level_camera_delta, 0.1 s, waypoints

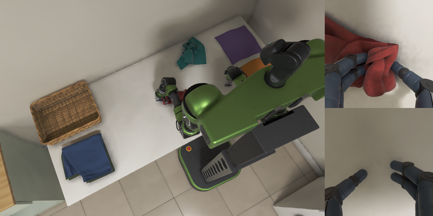R 421 1508 787, 0 100 0, -12 0 -99, 39, tips 0 -28 145, 12 27 147, -12 27 147. L -29 1538 667, 18 98 7, -93 19 -31, 36, tips 0 28 145, 12 -26 147, -12 -25 147. Base. Camera 1560, -3 93 36, 100 3 0

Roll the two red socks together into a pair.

R500500500500501500501t500500500i500500500m500500500 L504504500499500500491t500496501i500505500m500506500 B500501500
